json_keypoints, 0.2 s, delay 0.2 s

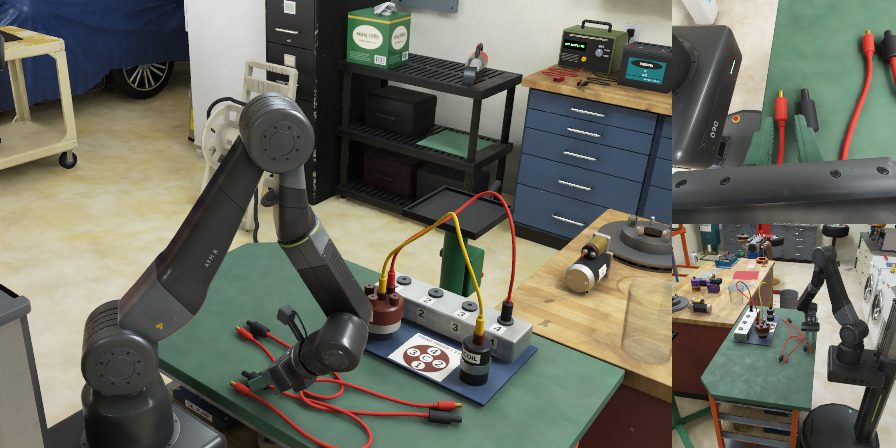R 288 -90 46, -10 75 -65, 99 13 0, 22. Base. Camera -503 -879 904, 71 56 -43, 63 -78 2
{"arm": {"points": [300.7, -180.3, 124.1, 267.6, -92.8, 46.1, 309.4, -87.1, 46.1]}, "base": [0.0, 0.0, 0.000]}

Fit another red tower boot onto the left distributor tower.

{"arm": {"points": [289.5, -164.7, 95.5, 259.4, -70.0, 25.1, 301.4, -66.0, 25.2]}}
